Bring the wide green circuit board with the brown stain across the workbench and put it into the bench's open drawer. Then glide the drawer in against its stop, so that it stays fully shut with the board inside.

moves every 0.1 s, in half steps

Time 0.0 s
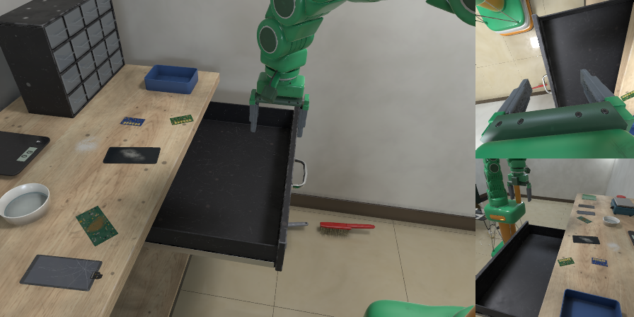C540 R521624420500600500402500518094e559525372

hold
R490504496500496500500
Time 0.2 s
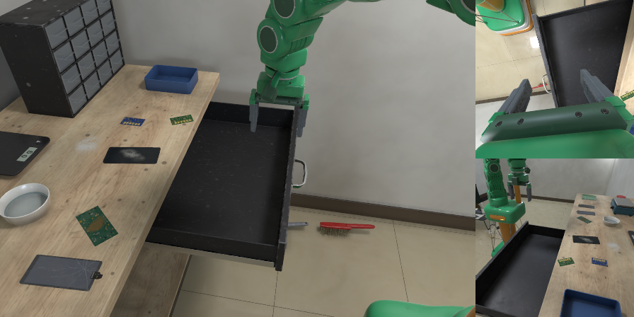C540 R520624420500600500402500517094e559525372

R472508489500492500500
R451514484500486500500
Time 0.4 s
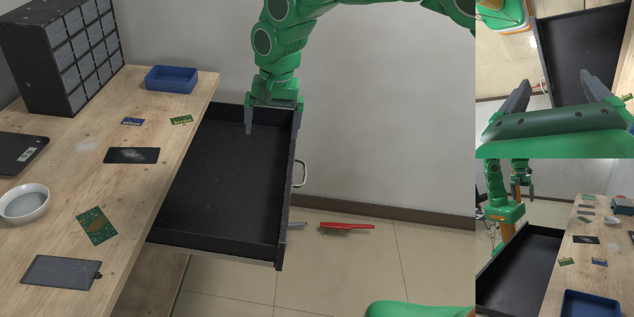C540 R516626418500600500401500513094e557526371

R434518478500482500496
R420522473500478500500
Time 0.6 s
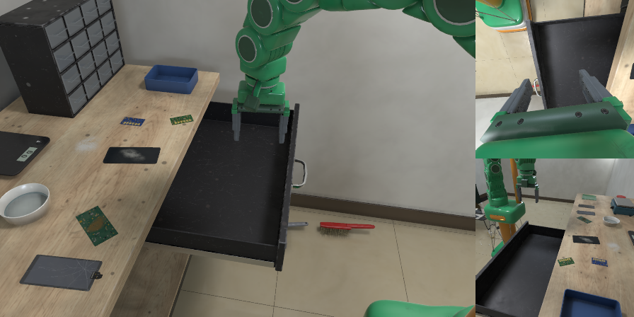C540 R509628416500600500400500506090e552528371

R410522471500474500500
R405522470500474500500
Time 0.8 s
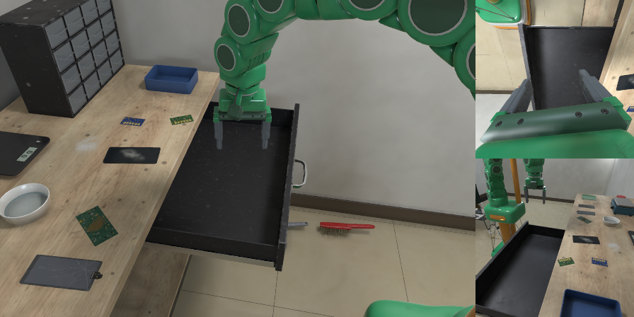C540 R498630412501600500400501496090e544530370

R405524470499474501496
R407526468499472501500
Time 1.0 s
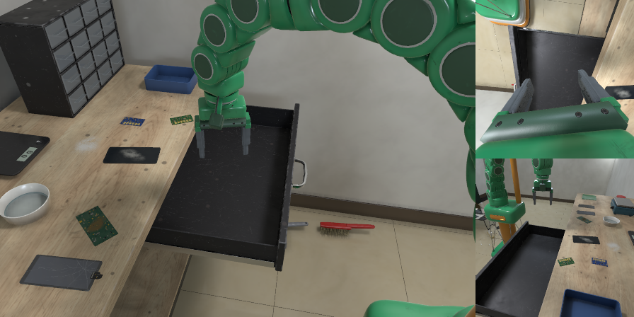C540 R488634409501600500401501486086e536534369

R405524470500474503500
R404524468500474503500
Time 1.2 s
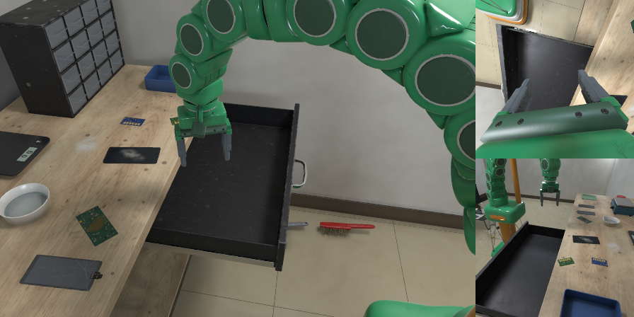C540 R478636405501600500403500476086e529537369

R405526470501472501497
R404524471501472501500
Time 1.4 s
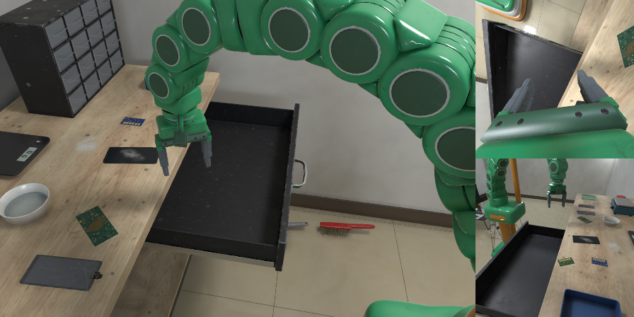C540 R467639402501600500406501466083e521541367

R404526471500474503500
R404524468500474503500
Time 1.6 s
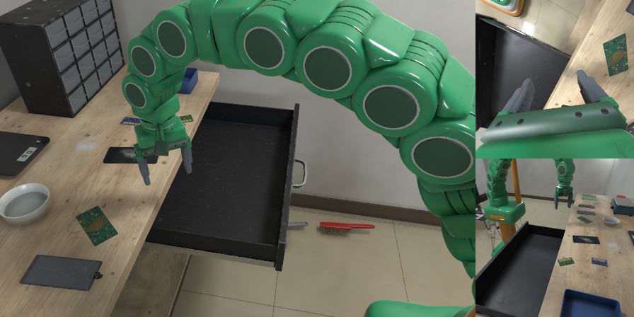C540 R457642398500600500410500457083e513546366

R405524470499474501496
R405530470499476501500
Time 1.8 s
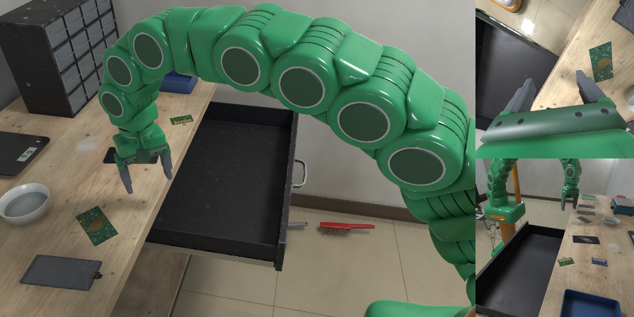C540 R447645395501600499414500448079e506552366

R407532471501478501500
R410538471501480501500
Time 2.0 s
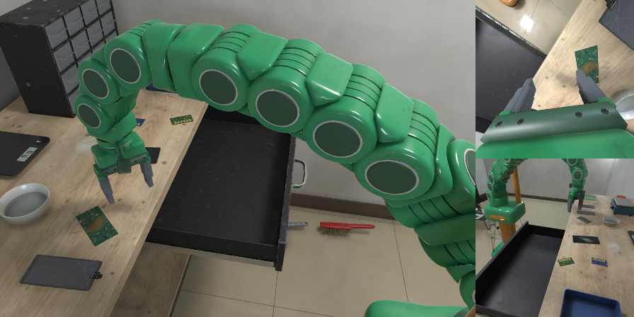C540 R437649391501600500419501442079e498559365

R412544474500482503500
R422546478500488503500
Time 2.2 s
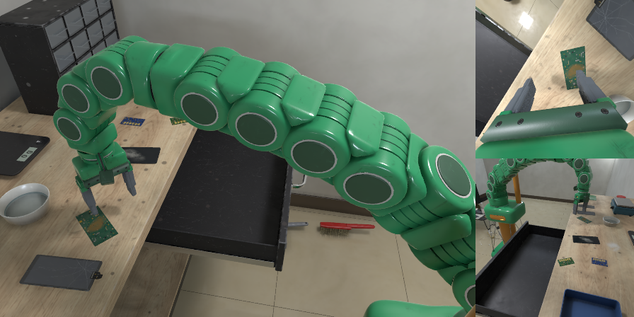C540 R428654388501600500423500437079e491567365

R436546481500492503500
R452538486e462550496
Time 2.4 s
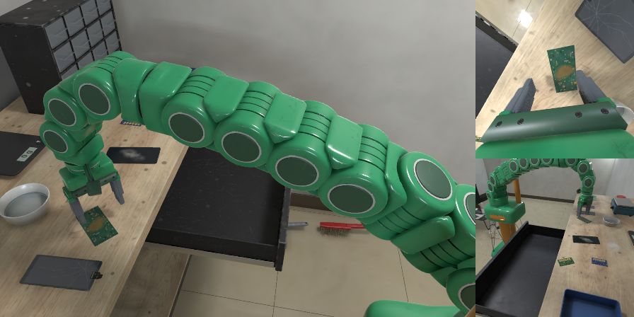C540 R421659386501600500424500435079e486575365

R468530490
R482514496
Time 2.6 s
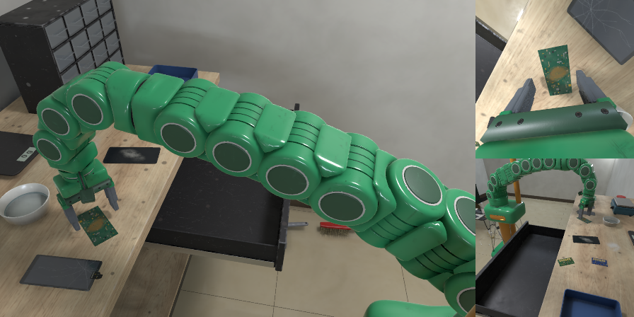C540 R419662385500600500424500435079e482579365

R493504501
R499500501500500500500
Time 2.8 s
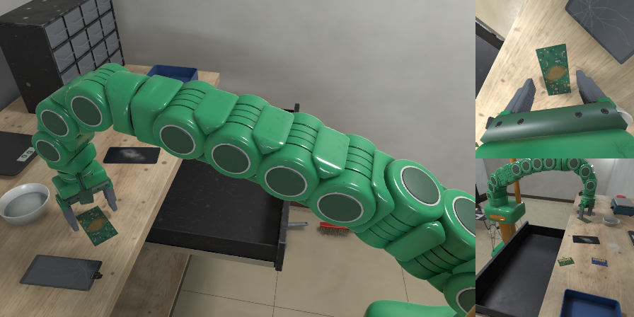C540 R418662385500600500424500435079e482580365

hold
R500500500500500500489
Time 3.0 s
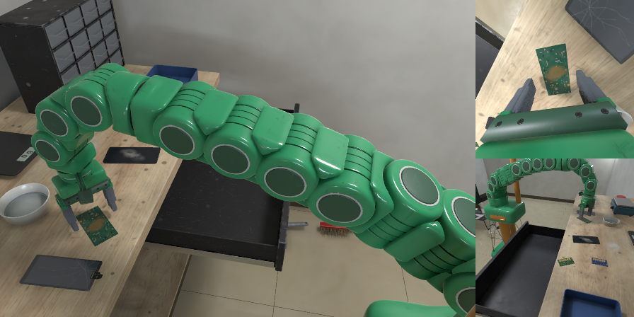C540 R418662385500600500424500435079e482580365

R500504500
R499508501
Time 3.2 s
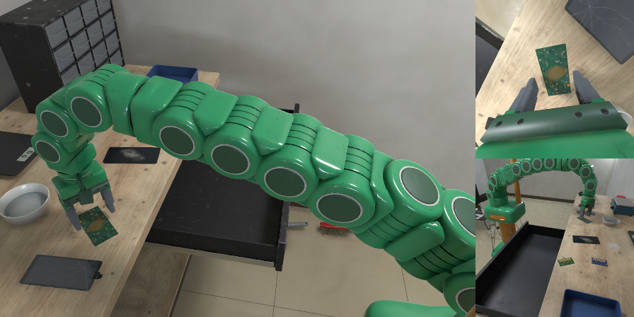C540 R418662385500600500424500435068e482580365

R497510500
R499510499
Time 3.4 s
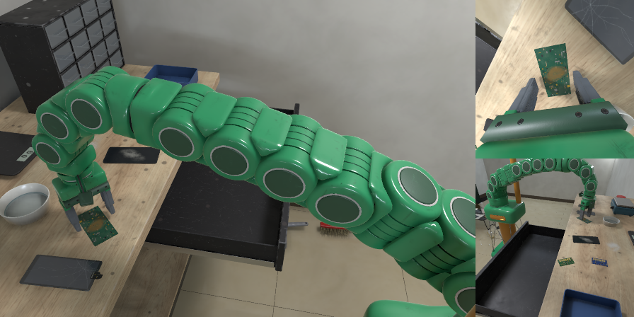C540 R418663385500600500424500435068e481581365

R499510499
R499510501
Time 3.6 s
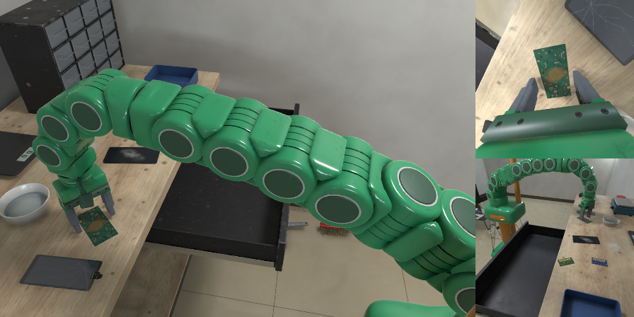C540 R418665385500600500424500435068e481582365

R499510501
R500510500
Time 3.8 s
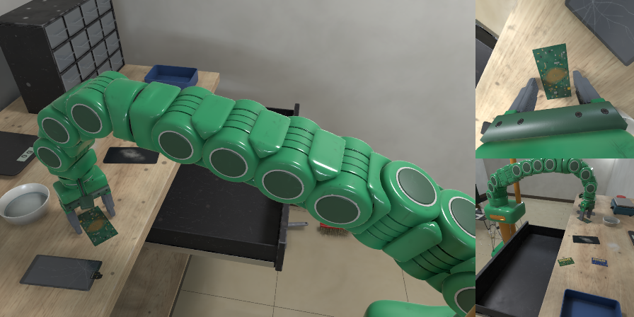C540 R417666385500600500424500435068e481583365

R501510499
R500510500
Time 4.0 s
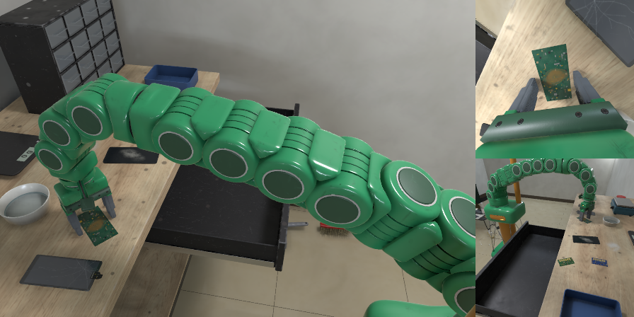C540 R418667385500600500424500435068e481583365

R500512500
R501512499
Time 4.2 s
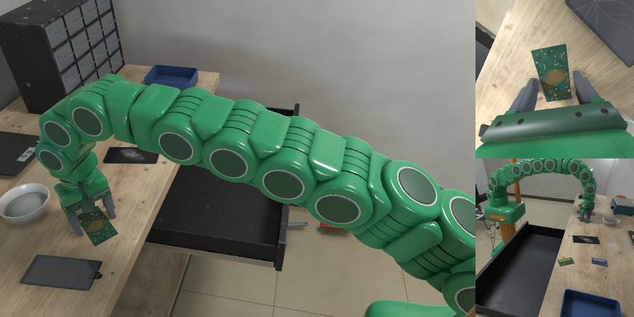C540 R417667385500600500424500435068e481583365

R500500500
hold
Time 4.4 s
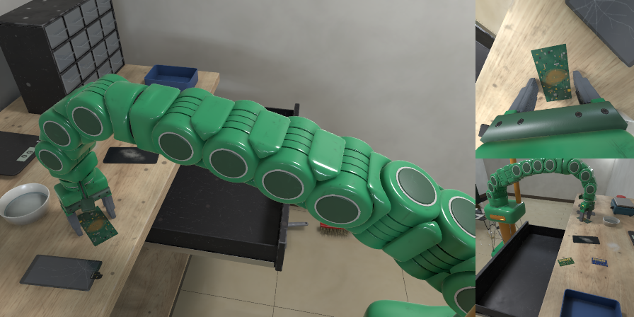C540 R417667385500600500424500435068e481583365

hold
hold
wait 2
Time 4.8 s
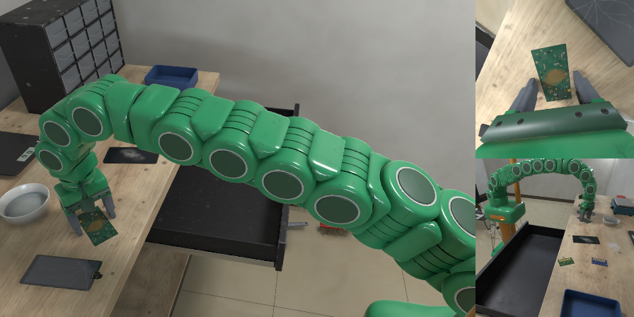C540 R417667385500600500424500435068e481583365

R501500499500500500479
hold
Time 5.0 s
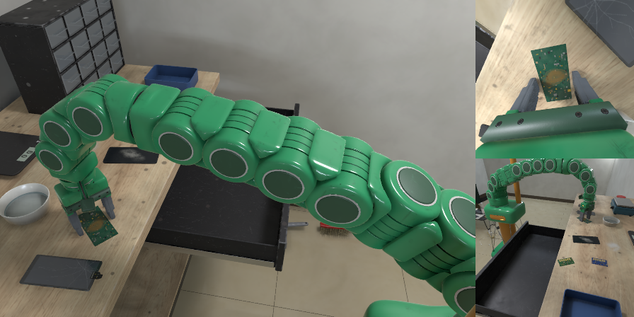C540 R417667385500600500424500435057e481583365

hold
hold
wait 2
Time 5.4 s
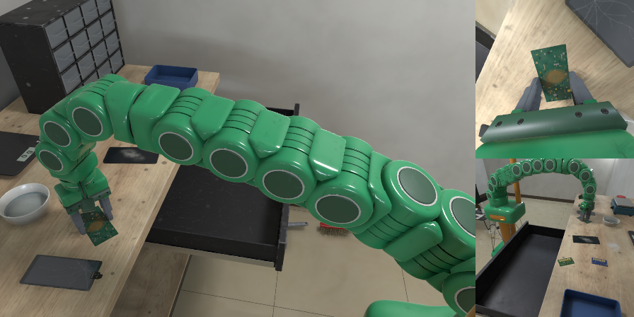C540 R417667385500600500424500435054e481583365

R507480504500500500490
R517460511500498500500
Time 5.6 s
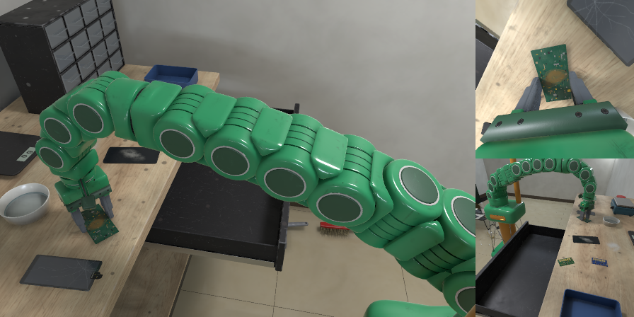C540 R419664386500600500424500435054e481582365

R535452524500492500500
R556456537501488499500
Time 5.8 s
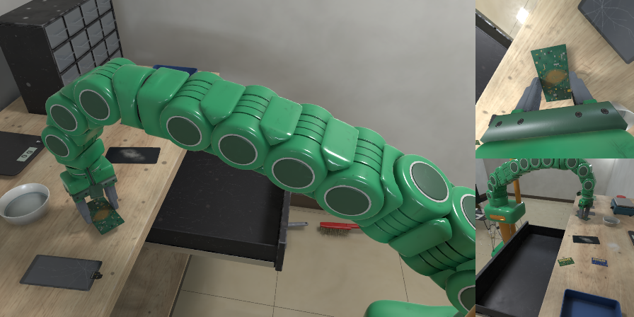C540 R423660389499600500427500432053e485577366

R576470548501482499500
R585488554499478499500
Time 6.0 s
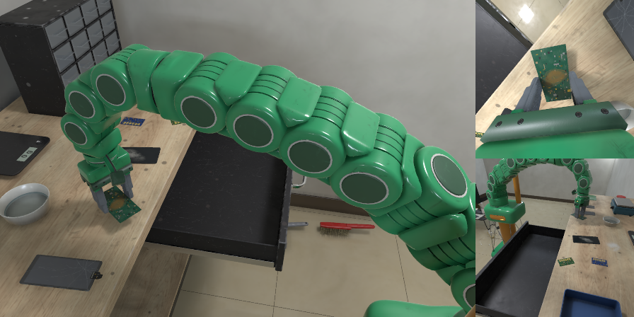C540 R432657395500600500432500427053e490570368

R589496558499476499500
R590500560500476497500
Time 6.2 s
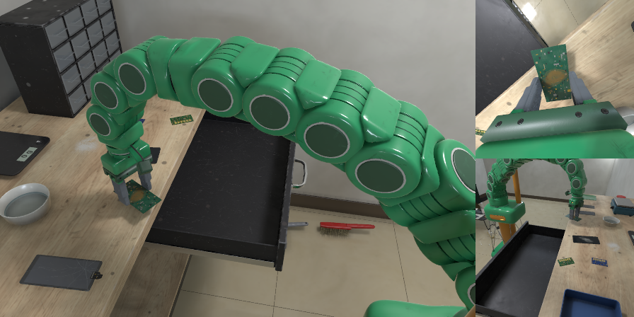C540 R441657401500600500439500421053e497565371

R589496561501476499500
R590496560500476500500
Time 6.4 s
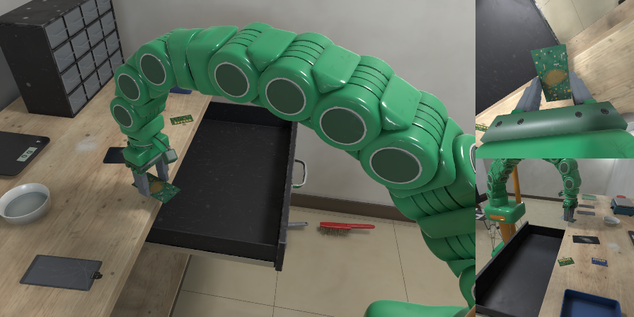C540 R451657408500600500447500415053e503561374

R589498558500474500500
R587496557501474499500
